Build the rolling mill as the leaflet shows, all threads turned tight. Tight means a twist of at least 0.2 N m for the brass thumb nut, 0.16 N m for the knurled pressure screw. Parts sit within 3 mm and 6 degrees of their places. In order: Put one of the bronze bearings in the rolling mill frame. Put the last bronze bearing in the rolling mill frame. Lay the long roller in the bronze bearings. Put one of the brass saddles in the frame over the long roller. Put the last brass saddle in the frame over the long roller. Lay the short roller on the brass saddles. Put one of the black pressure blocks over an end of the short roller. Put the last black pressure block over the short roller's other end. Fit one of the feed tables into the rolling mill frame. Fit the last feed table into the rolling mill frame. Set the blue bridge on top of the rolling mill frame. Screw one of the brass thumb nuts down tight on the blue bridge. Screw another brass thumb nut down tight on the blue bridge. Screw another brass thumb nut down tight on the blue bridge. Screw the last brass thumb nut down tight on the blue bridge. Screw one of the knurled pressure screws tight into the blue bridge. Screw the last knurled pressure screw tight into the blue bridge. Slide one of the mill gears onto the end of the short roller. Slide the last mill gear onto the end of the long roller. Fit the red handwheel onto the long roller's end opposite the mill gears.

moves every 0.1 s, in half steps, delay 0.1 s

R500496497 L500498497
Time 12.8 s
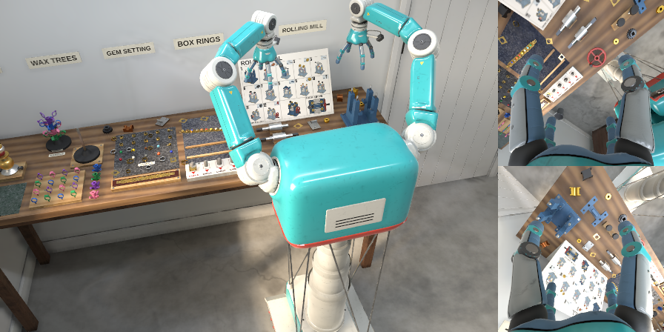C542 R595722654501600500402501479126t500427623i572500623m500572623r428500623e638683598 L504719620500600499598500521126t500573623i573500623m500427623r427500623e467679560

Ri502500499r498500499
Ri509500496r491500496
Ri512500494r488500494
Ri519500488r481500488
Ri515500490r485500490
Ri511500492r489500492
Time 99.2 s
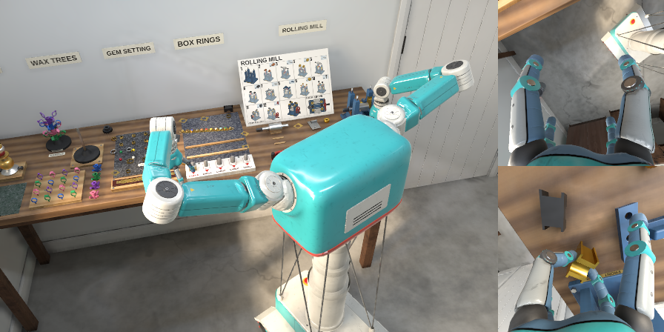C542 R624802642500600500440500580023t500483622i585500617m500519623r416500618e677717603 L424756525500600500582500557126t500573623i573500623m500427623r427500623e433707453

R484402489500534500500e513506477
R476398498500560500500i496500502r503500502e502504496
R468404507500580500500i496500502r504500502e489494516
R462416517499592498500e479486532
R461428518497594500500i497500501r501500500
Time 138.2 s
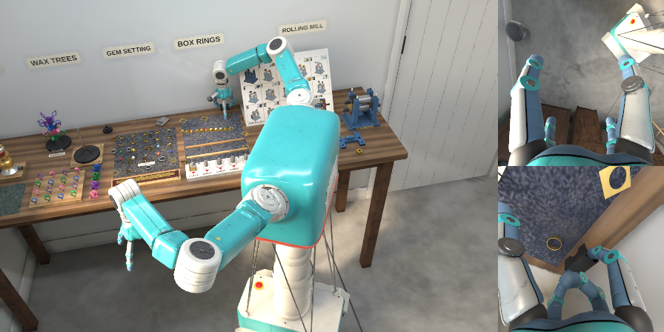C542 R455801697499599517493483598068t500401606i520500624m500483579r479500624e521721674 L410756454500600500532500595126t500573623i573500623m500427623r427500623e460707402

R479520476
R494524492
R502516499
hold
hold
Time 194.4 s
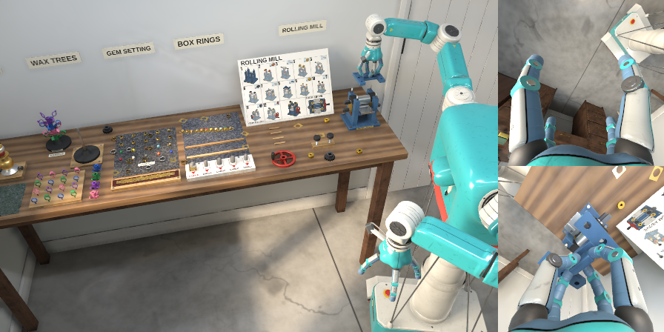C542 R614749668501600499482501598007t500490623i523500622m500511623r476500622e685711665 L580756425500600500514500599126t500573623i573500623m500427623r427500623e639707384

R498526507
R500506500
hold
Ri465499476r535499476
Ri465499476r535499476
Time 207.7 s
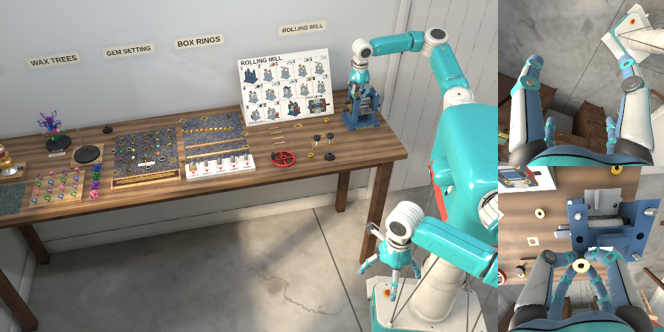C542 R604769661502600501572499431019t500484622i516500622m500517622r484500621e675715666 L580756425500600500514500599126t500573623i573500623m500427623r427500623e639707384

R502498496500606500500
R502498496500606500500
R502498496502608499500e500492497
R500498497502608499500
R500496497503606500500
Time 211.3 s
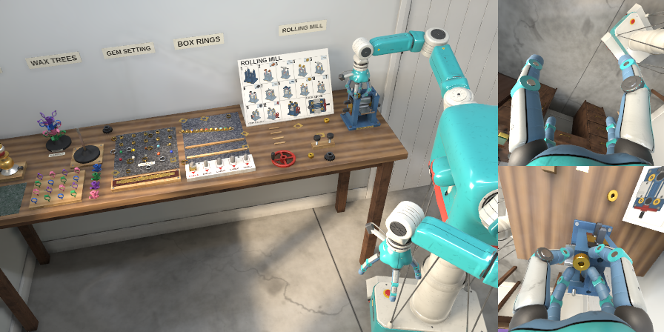C542 R604768661502600500532499595034t500476623i524500623m500523623r477500623e675716666 L580756425500600500514500599126t500573623i573500623m500427623r427500623e639707384

R502498499498390501500e499494498
R500500500497390500500
R500500500497390500500
R501502502498390501500
R503500500498388501500
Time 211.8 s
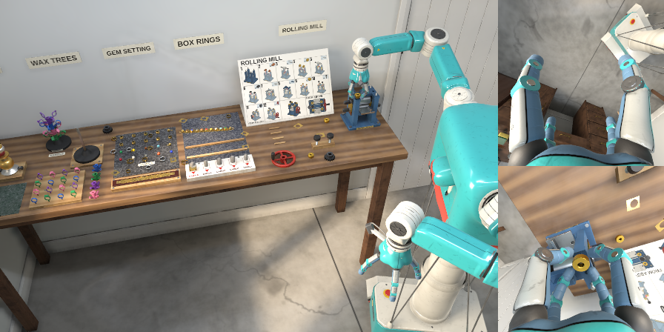C542 R604768660502600500435501576034t500476623i524500623m500523623r477500623e675715666 L580756425500600500514500599126t500573623i573500623m500427623r427500623e639707384

R503500500498388501500
R500500500498398501500
R500500500500436500500
R502498499500476500500
R502496499
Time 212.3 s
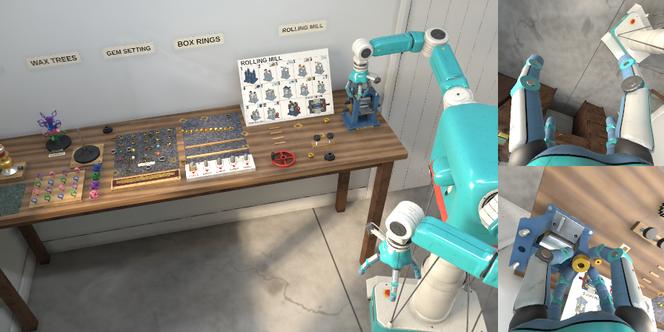C542 R604769661502600500400502506034t500476623i524500623m500523623r477500623e675716666 L580756425500600500514500599126t500573623i573500623m500427623r427500623e639707384

R500496500500500500500
Rt500505500i496500500m500495500r504500500
R500498500500504500500t500506500i495500500r505500500
R502498499500510500500t500506500m500494500
R503498500500520500500t500506500i495500500m500494500r505500500
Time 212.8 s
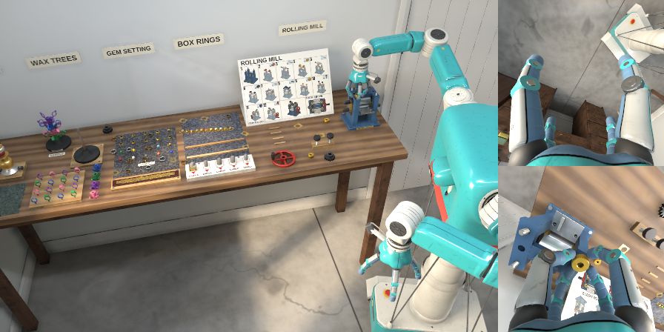C542 R604769661502600500400502507026t500481624i520500623m500520623r480500623e675716666 L580756425500600500514500599126t500573623i573500623m500427623r427500623e639707384

R503498500500532500500t500501500i495500500m500494500r505500500
R502498499502562499500i495500500m500499499r500500499
R502498499502592499500t500507497i494500497m500491496r507500497
R502498499502606499500t500516492i483500490m500479488r519500489
R503498500503610500500t500522487i475500483m500471481r529500482
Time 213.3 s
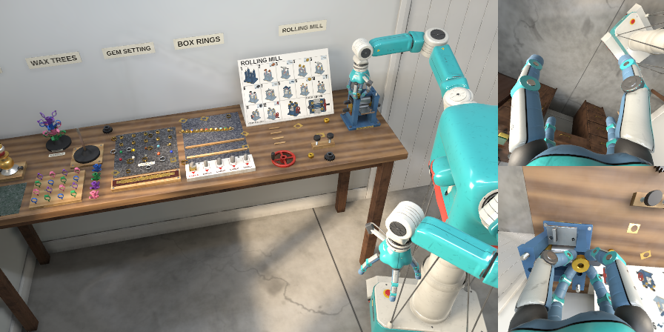C542 R604769660502600500419501559021t500483624i517500623m500518624r482500623e675716666 L580756425500600500514500599126t500573623i573500623m500427623r427500623e639707384

R503498500503610500500t500517491i479500488m500475486r523500487
R503496500503610500500i480500488m500476486
R503496500502608499500t500517490i479500487m500475484r523500486e500492497
R503496500502608499500t500519489i476500485m500472482r526500484
R502496499503608500500t500521487i473500482m500469479r529500481
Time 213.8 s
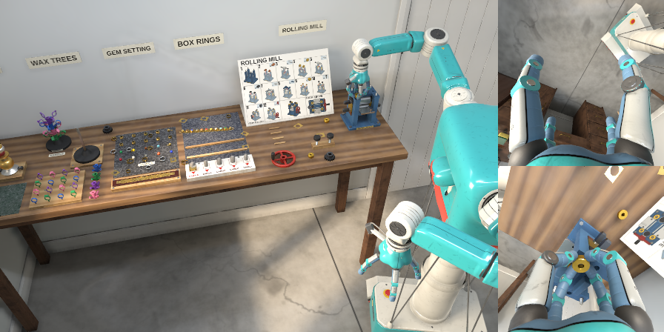C542 R604769661502600500507500600019t500484623i516500622m500517623r483500623e675716666 L580756425500600500514500599126t500573623i573500623m500427623r427500623e639707384

R503496500503610500500t500522486i472500481m500468478r530500480
R502496499503610500500
R502496499503610500500
R502494499503608500500
R502494499500608500500
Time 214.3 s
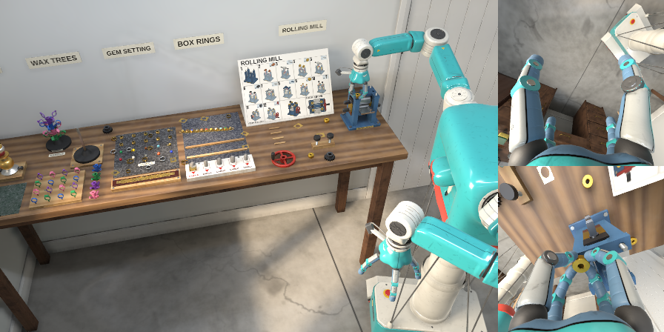C542 R604769661502600501589498546019t500484623i516500622m500517623r483500622e675715666 L580756425500600500514500599126t500573623i573500623m500427623r427500623e639707384

R502496499500608500500
R503494498503608500500
R503494498503608500500
R502494499502608499500
R502494499502610499500
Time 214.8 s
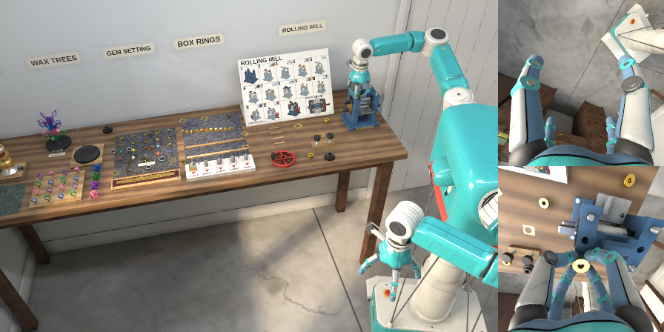C542 R604769661501600500586499450019t500484623i516500622m500517623r483500622e675716666 L580756425500600500514500599126t500573623i573500623m500427623r427500623e639707384

R500494497502610499500
R500494497502608499500
R500494497502608499500e499492498
R500494497503608500500
R500494497503608500500
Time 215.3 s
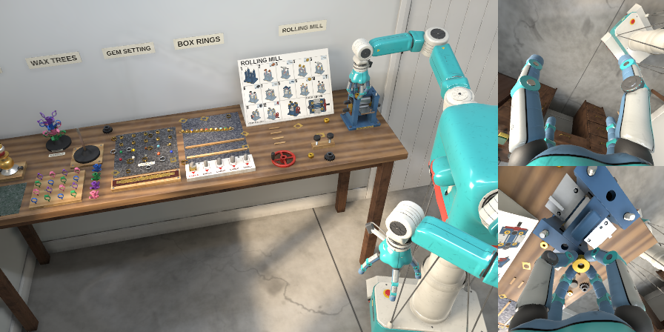C542 R604769661502600500503500400019t500484623i516500622m500516623r484500622e675715666 L580756425500600500514500599126t500573623i573500623m500427623r427500623e639707384

R500494497502610499500
R500494497502610499500
R500494497503608500500
R502494499503600500500
R500494500500564500500
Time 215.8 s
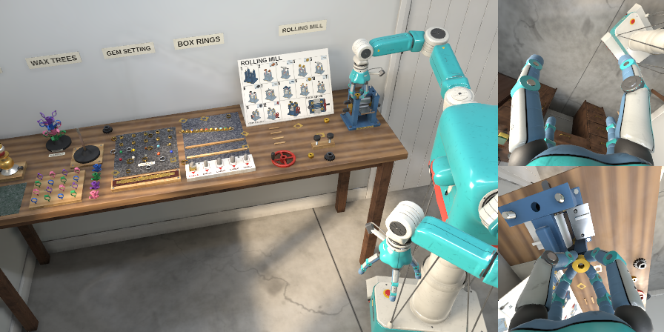C542 R604769661502600501417502444019t500484623i516500622m500516623r483500622e675715666 L580756425500600500514500599126t500573623i573500623m500427623r427500623e639707384

R500494500500524500500
hold
hold
R500494500500494500500t500517491i478500487m499475485r523500487
R500492500498482501500t500506497i492500496m500491496r508500496
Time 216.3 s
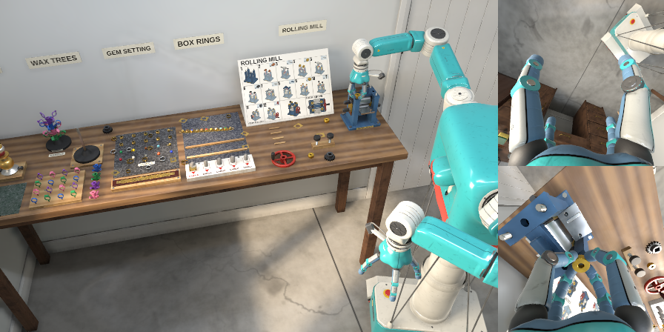C542 R604769661502600501408502460019t500484623i516500622m500516623r484500622e675715666 L580756425500600500514500599126t500573623i573500623m500427623r427500623e639707384

R500492500498446501500t500499500i501500500m500501500r499500500
R500492500498410501500t500498500i502500500m500502500r498500500
R500492500498394501500t500497500i503500500m500503500r497500500
R502494499499390498500t500497499i503500499m500503499r497500499
R502496499499390498500r498500500
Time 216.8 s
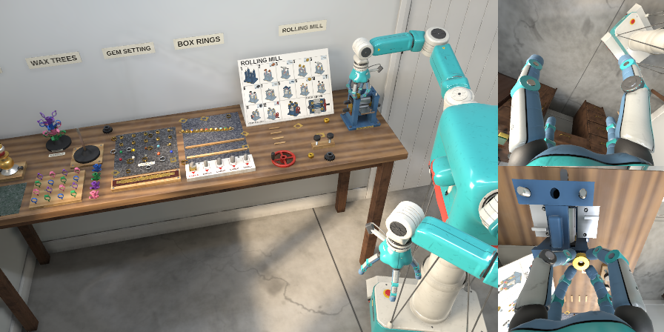C542 R604768661501600500454501411026t500480624i520500623m500519623r481500623e675715666 L580756425500600500514500599126t500573623i573500623m500427623r427500623e639707384

R502498499498390501500i501500500m500503500
R503498500498390501500t500499500m500502500
R503496500498390501500i501500500r499500500e500492497
R500498500497388500500i501500500r499500500
R500496500498388501500
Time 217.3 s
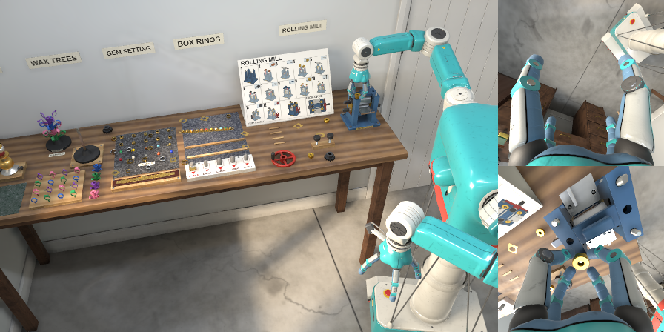C542 R604768661501600500552499415030t500478623i521500623m500522623r479500623e675715666 L580756425500600500514500599126t500573623i573500623m500427623r427500623e639707384

R503498500498390501500
R503498500498390501500
R502498499498388501500
R500498500500390500500
R500498500500390500500
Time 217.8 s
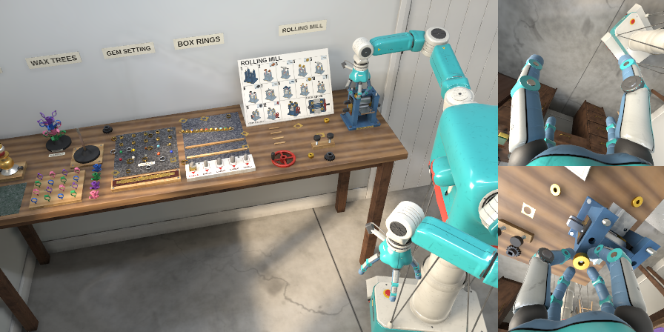C542 R604768661501600500600499502030t500478623i522500623m500522623r478500623e675715666 L580756425500600500514500599126t500573623i573500623m500427623r427500623e639707384

R502498499497390500500
R502498499497390500500
R501496502497390500500
R501498502498388501500
R502498499498388501500
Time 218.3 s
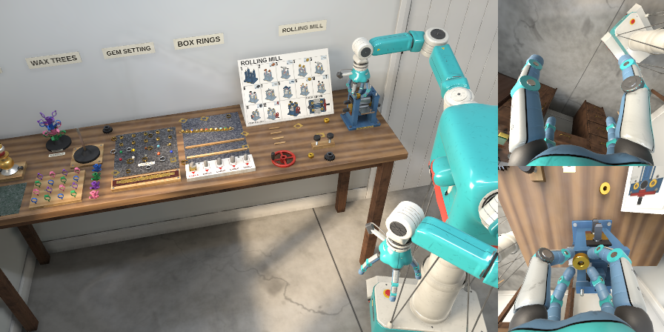C542 R604768661502600500550499586030t500478623i522500623m500522623r478500623e675716666 L580756425500600500514500599126t500573623i573500623m500427623r427500623e639707384

R502498499498390501500
R502498499497390500500
R500498500497390500500
R501500502498390501500e499494498
R503500500498390501500
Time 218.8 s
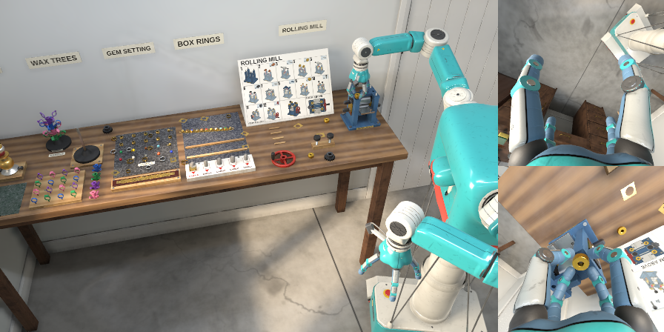C542 R604768661502600500452501588030t500478623i522500623m500522623r478500623e675716666 L580756425500600500514500599126t500573623i573500623m500427623r427500623e639707384

R502498499498388501500
R502500499497388500500
R500500500497398500500
R500500500500436500500
hold
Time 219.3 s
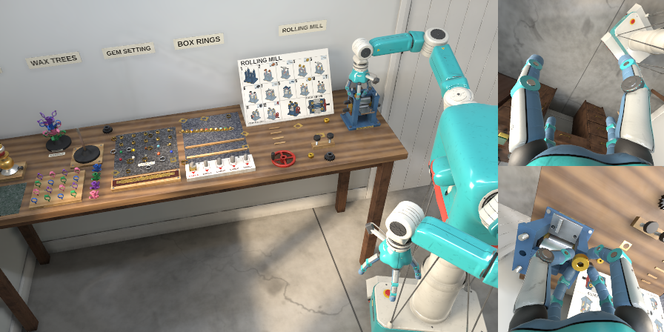C542 R604769661502600500400502510030t500478623i522500623m500522623r478500623e675716666 L580756425500600500514500599126t500573623i573500623m500427623r427500623e639707384

R502498499500496500500
hold
hold
R501496502500504500500t500503500i497500500m500496500r503500500
R501496502500510500500t500504500r504500500
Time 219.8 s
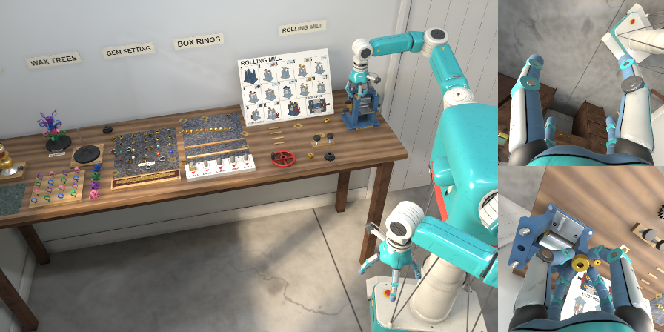C542 R604769660502600500400502505030t500478623i522500623m500522623r478500623e675716666 L580756425500600500514500599126t500573623i573500623m500427623r427500623e639707384

R502498499500520500500t500504500i496500500m500496500r504500500
R502498499500534500500i496500500m500495500r504500500
R500498500501562502500t500499500r499500500
R500498500503592500500i496500500m500501500
R502498499502606499500t500505498i495500498m500494497r507500497
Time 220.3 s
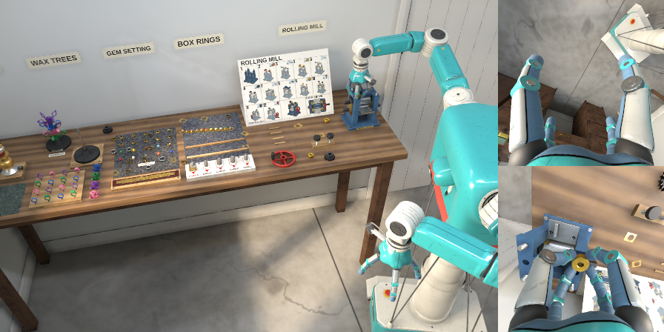C542 R604769661501600500409501542024t500481623i518500623m500518624r481500623e675716666 L580756425500600500514500599126t500573623i573500623m500427623r427500623e639707384

R503498500502608499500t500514494i484500491m500482490r519500491
R503498500502608499500t500517492i479500487m500476487r525500487
R503496500503610500500r522500488
R502496499503610500500i479500488m500478487r522500488
R502496499503608500500t500515492m500477487e500492497
